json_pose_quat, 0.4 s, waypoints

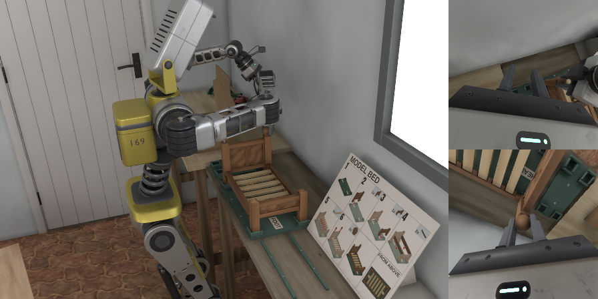R 435 142 200, 0 0 -100, -64 76 0, 29. L 500 294 316, 56 -32 -76, -50 -87 0, 33. Base. Camera -134 -1393 933, 22 87 -44, 96 -28 -6
{"right": {"position": [0.435, 0.142, 0.200], "rotation": [0.002, 0.343, -0.939, -0.002], "gripper": 0.029}, "left": {"position": [0.500, 0.294, 0.316], "rotation": [0.090, 0.908, -0.241, 0.332], "gripper": 0.033}, "base": [0.000, 0.000, 0.000]}

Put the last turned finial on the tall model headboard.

{"right": {"rotation": [0.001, 0.100, -0.995, -0.002], "gripper": 0.022}, "left": {"position": [0.500, 0.295, 0.316]}}
